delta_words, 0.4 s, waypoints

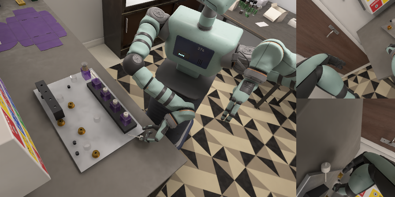R 81 725 392, -86 46 22, -15 17 -97, 18, tips 13 18 104, 13 60 106, 5 37 62. L 340 473 373, 0 100 0, 50 0 87, 81, tips 13 10 103, 18 -89 104, 3 -90 105. Base. Camera 784, 11 77 63, 99 -14 0

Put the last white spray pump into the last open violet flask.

R left 1 down 21 away 1 tipaway 0 close 1t500501500i500499500m500500501 L right 0 tipaway 0 B500500500
